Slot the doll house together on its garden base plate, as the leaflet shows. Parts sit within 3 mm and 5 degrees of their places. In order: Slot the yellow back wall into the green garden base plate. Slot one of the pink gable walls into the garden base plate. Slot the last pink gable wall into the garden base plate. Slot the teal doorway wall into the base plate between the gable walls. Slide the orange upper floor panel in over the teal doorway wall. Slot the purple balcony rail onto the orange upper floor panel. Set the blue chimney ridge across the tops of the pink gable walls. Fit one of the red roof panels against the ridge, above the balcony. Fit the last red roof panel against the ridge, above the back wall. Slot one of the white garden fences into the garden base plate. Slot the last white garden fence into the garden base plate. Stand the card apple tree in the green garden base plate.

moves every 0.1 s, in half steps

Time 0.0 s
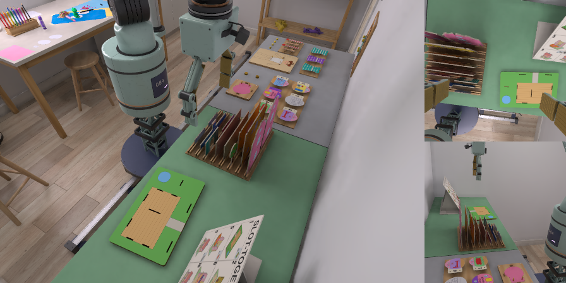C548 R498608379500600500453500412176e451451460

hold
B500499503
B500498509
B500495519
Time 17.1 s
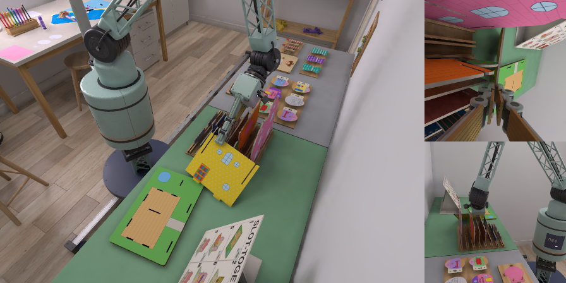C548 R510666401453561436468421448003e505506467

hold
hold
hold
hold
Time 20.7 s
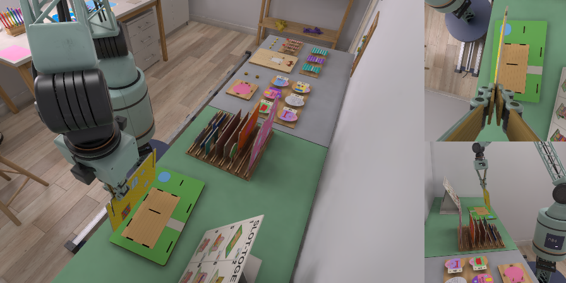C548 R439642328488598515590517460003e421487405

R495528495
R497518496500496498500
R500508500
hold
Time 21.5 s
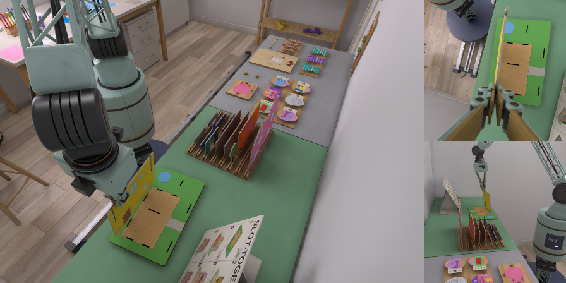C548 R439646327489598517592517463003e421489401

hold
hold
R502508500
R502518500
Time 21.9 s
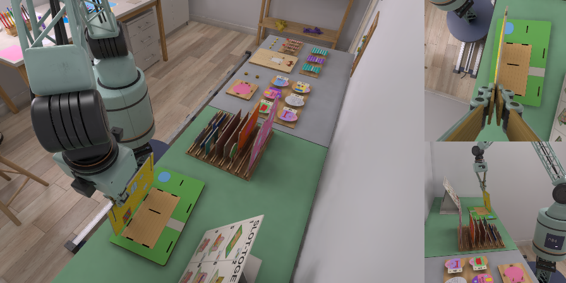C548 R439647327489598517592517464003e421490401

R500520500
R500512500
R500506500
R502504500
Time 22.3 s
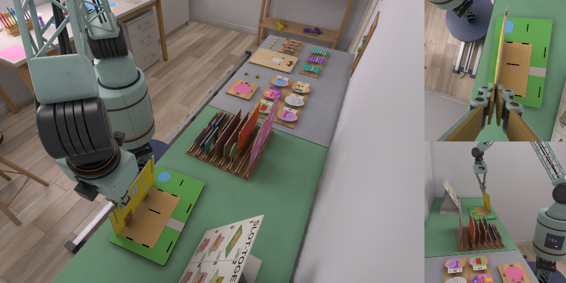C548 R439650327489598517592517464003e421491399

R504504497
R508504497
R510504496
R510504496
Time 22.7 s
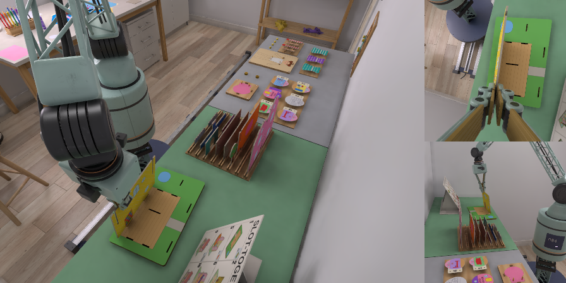C548 R440650327488598518592518464003e422492398

R498502500497500494500
R487500504496500489500
R473498511493500481500
R470500513492500479500
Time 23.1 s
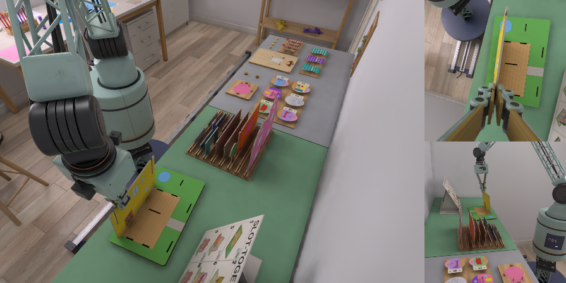C548 R438650328494599515592511463003e418489401

R470500513495500481500
R473502509498500486500
R483504505499500492500
R492506503
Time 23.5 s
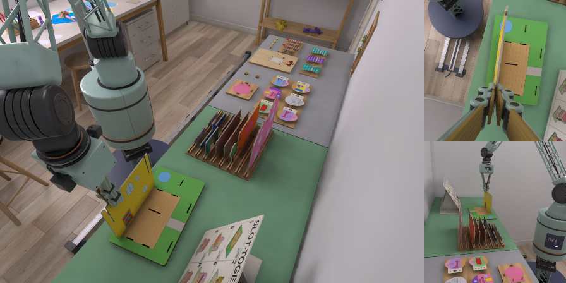C548 R432650330505599511593499463003e411485404

R498508502
R500508502
R500506502
hold
hold
R500500500
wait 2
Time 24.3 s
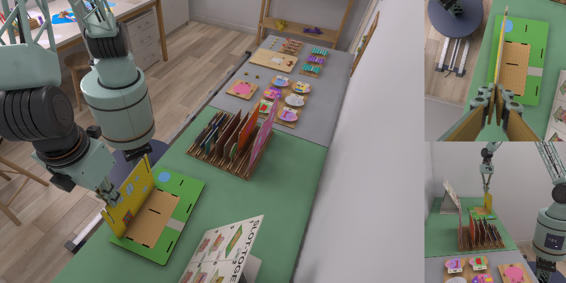C548 R432651330505599511593499463003e411486404

hold
R500500500500500500510
R500500500500500500508
hold
hold
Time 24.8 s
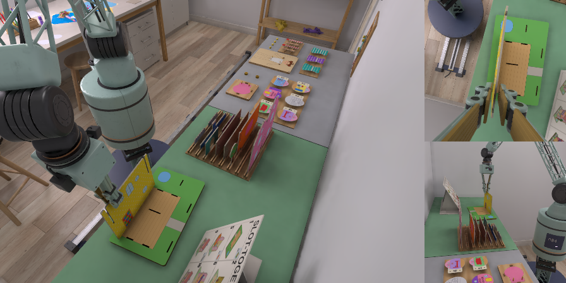C548 R432651330505599511593499463014e411486404

R500494500
R502478500
R507460505
R520448511500502502500
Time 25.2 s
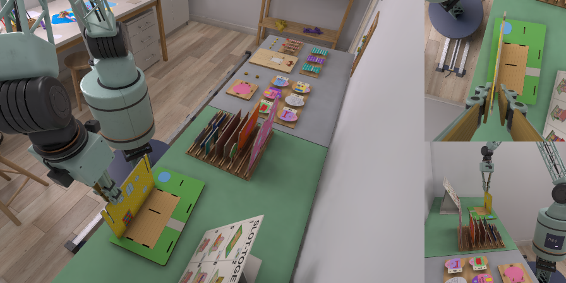C548 R433646330505599511593499463014e410484406

R543446523
R572452538499502504500
R594458552499504506500
R608466560497504507500
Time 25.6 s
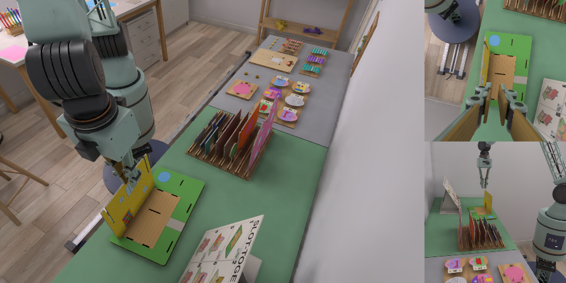C548 R449636339501600509592502461014e416479417

R612474562497504505500
R613478564498506502500
R613480564498506502500
R612480562498506500500
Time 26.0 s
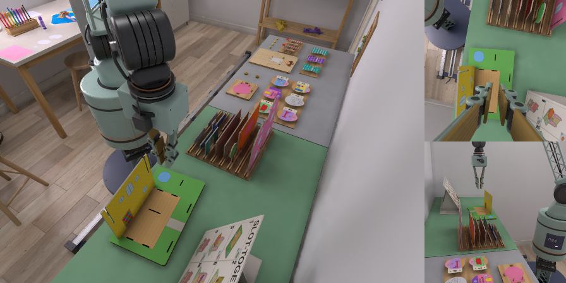C548 R472631352497600506590505457014e427475428

R615480563498504500500
R614480559498506498500
R614480559498506498500
R614478561498504498500
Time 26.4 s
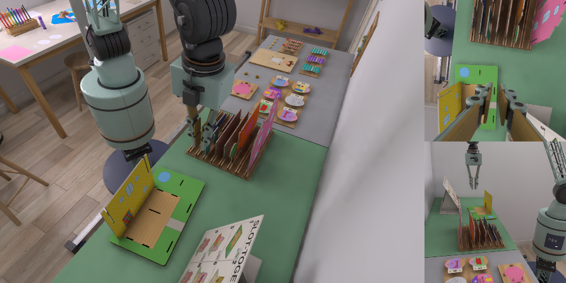C548 R495627365496600503588505454014e437474437

R616480559497502496500
R616482559499502496500
R616486559501502496500
R618490559
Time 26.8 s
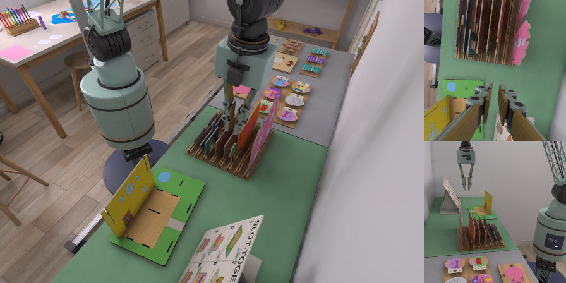C548 R519623377495600501588504452014e448475443

R611494556
R600502548
R578510537
R549520522
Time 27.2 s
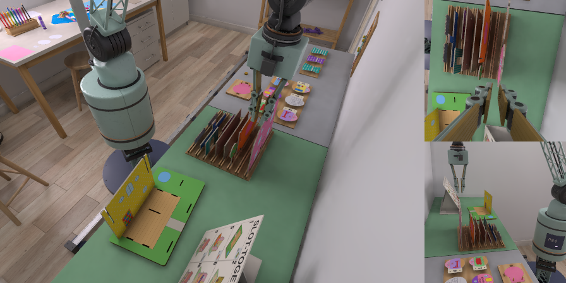C548 R538624386495600501588505452014e459479446

R522522510
R509516503
R502508500
R500504500
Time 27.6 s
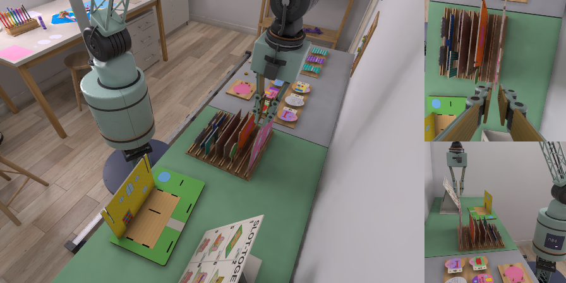C548 R540626387497600502588504453014e461480445

hold
hold
hold
hold
R500522500
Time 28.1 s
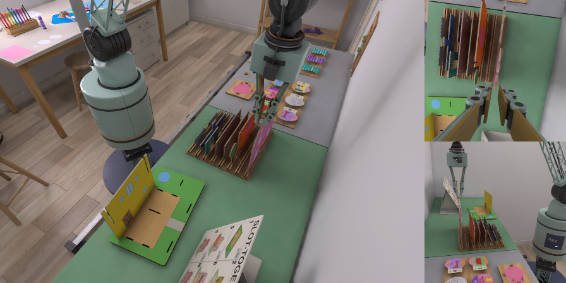C548 R540627387497600502588503453014e461480445

R500542500
R500564500500500498500
R500568502
R498562502
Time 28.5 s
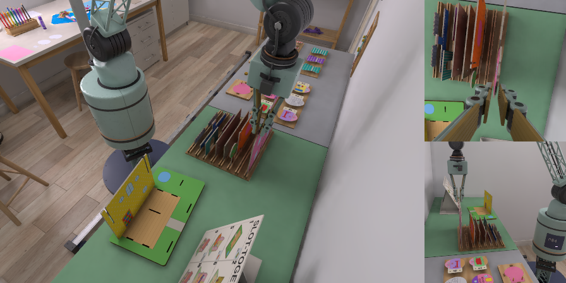C548 R539640387498600502588503452014e465483442

R500550500
R500526500
hold
hold
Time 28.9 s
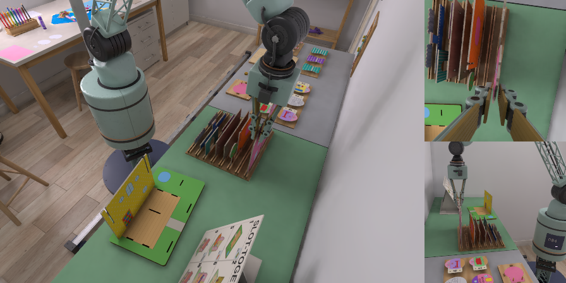C548 R540645388498600502588503453014e467486440

R500498500500500500486
hold
hold
hold
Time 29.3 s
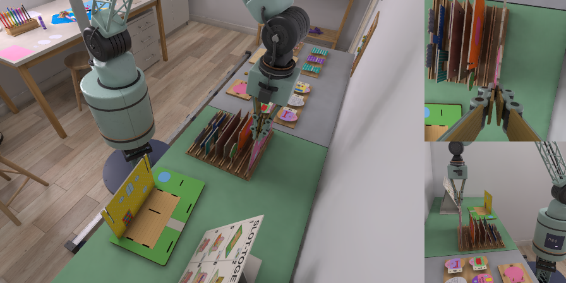C548 R540644387498600502588503453003e467486440

hold
hold
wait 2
R500478500
R500456498
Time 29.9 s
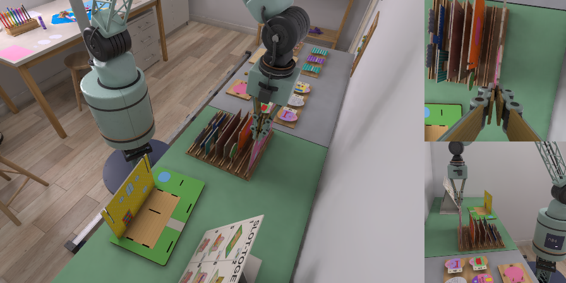C548 R540643387498600502588503452003e467485441

R498436498
R493430493500502500500
R472426479500510500500
R446428461500520500500
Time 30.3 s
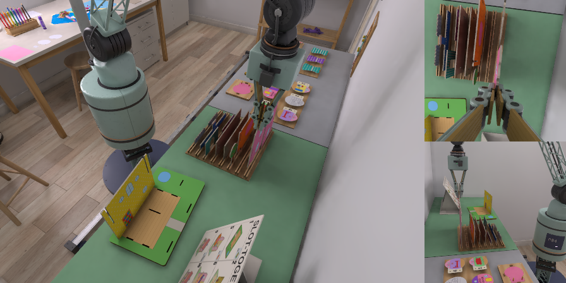C548 R537629386498600501587502450003e460480444

R419436445500532500500
R403442436500542502500
R395452433500546502500
R395458433498548502500
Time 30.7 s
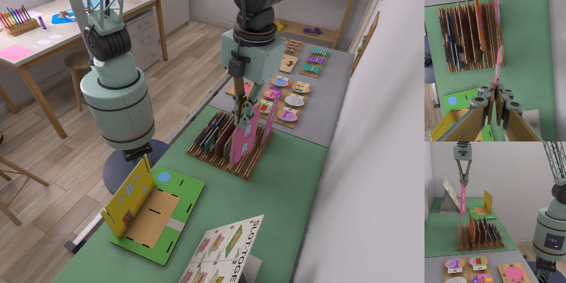C548 R519617373500600502570501428003e445474443

R393460433499546504500
R391460432497544505500
R390462430499544504500
R389462432499544504500
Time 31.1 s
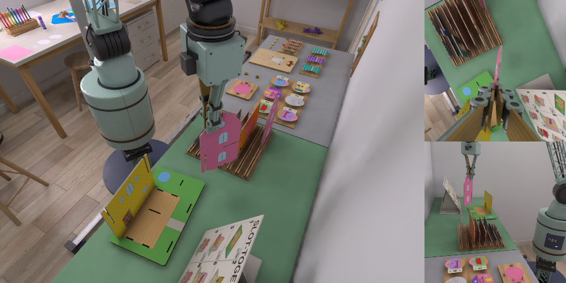C548 R496609359501600502543501410003e432470442

R389464432499542504500
R389466432497540505500
R389466432497540505500
R389466432497542505500
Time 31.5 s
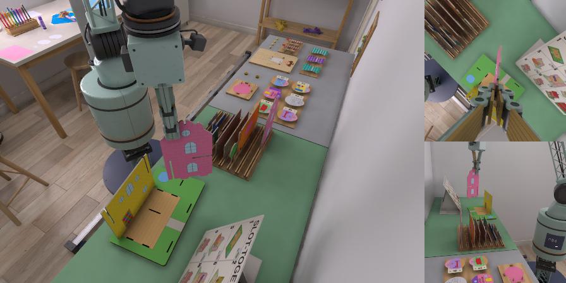C548 R473601346502600501515501401003e421469440

R388468430499542504500
R388470430499542504500
R390476428499542504500
R395480431497542505500
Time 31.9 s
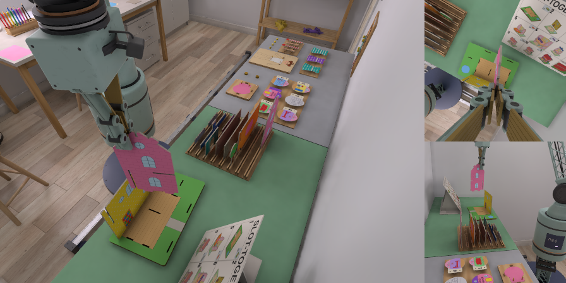C548 R450595331502600501484502401003e413469435

R406490439497536505500
R422502451496528503500
R454516468498516502500
R479524483499508504500
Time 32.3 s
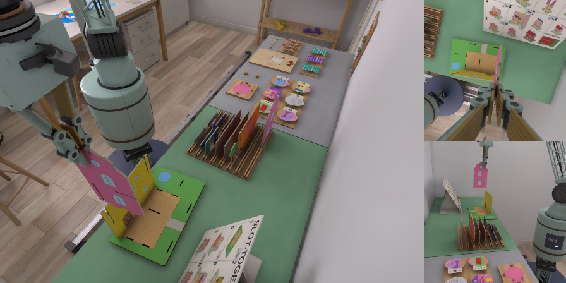C548 R434594321503600501464502407003e407471429

R495522495
R500512498
R500504500
hold
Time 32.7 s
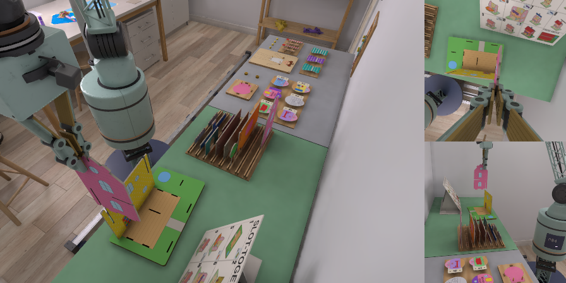C548 R434597321500600500463500407003e408471428

R500502500
hold
hold
hold
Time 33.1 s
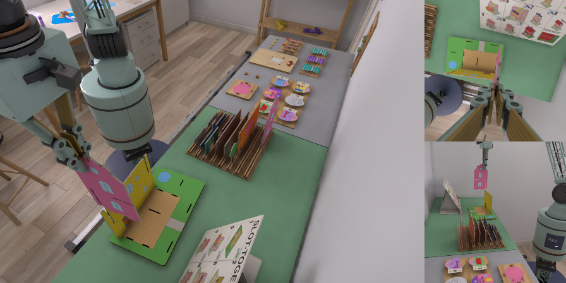C548 R434598321500600500463500407003e408471428

R500518500
R500540500
R500564498
R500576500
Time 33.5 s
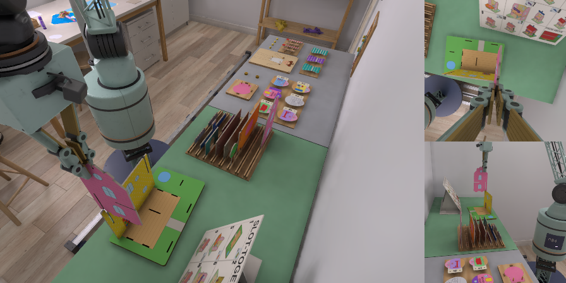C548 R433605320500600500463500407003e408473425

R500582500
R500578500
R500556500498500498500
R500540500
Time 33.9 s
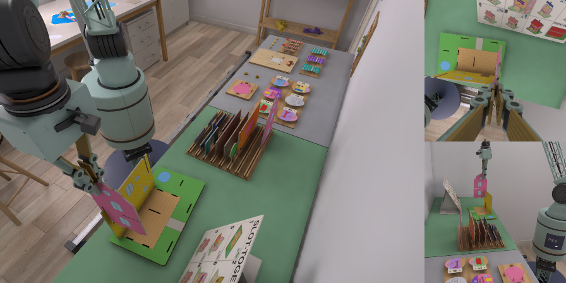C548 R434620320500600500463500407003e410476420

R500524502
R500520502
R500516500
R500518500
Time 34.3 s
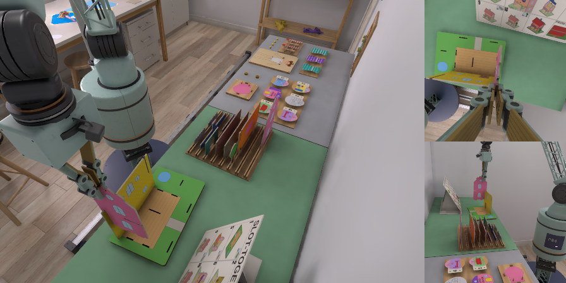C548 R434625321501600499463500407003e410477418

hold
R500506500
hold
hold
R500516500
